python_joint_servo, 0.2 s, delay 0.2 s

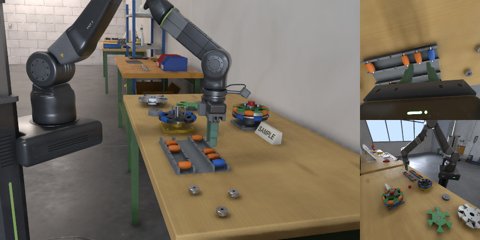R joints 68 51 75 0 54 -21, 212 -550 72, 0 0 -100, -74 -68 0, 34. Torso joints 480. Base. Camera -584 -1010 388, 78 56 -27, 59 -80 3
arm.servo_j([1.186, 0.893, 1.306, 0.000, 0.944, -0.359])
arm.gripper.move(0.034)
torso.move(0.480)
base.move(0.000, 0.000, 0.000)

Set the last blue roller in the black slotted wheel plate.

arm.servo_j([1.237, 0.980, 1.204, -0.004, 0.952, -0.530])
